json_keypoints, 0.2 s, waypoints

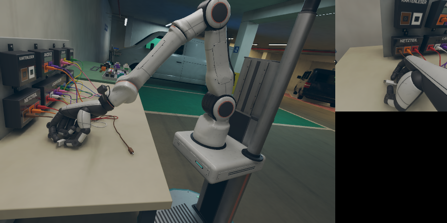R 658 -74 849, 39 37 -84, 71 -71 1, 9, tips 24 45 155, 25 90 157, 9 62 106, -14 58 91, -30 56 82. Base. Camera 647 534 1210, -50 -80 -31, -86 47 18
{"arm": {"points": [611.2, -118.9, 950.4, 647.3, -63.5, 849.1, 668.1, -84.4, 849.4], "thumb": [24.1, 45.0, 154.5], "index": [24.7, 89.7, 156.9], "middle": [9.2, 61.9, 105.7], "ring": [-14.0, 58.2, 91.5], "little": [-30.4, 56.0, 82.2]}, "base": [0.0, 0.0, 0.000]}

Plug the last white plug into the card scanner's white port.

{"arm": {"points": [608.4, -122.5, 948.4, 645.8, -63.4, 849.9, 665.8, -82.4, 850.0], "thumb": [24.7, 48.5, 154.0], "index": [25.2, 87.6, 155.8], "middle": [9.1, 61.9, 105.3], "ring": [-14.0, 57.9, 93.7], "little": [-29.7, 55.7, 84.1]}, "base": [0.0, 0.1, 0.000]}
